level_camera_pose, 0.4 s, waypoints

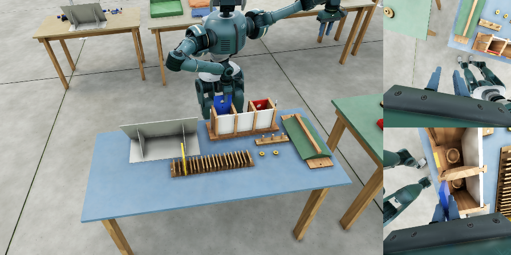R 147 990 1254, -1 100 0, 15 0 -99, 9. L 693 674 1401, 1 100 0, -99 1 -17, 30. Base. Camera 1203, -4 69 72, 100 5 0
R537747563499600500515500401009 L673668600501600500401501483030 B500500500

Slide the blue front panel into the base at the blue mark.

R537764564500600500515500401000
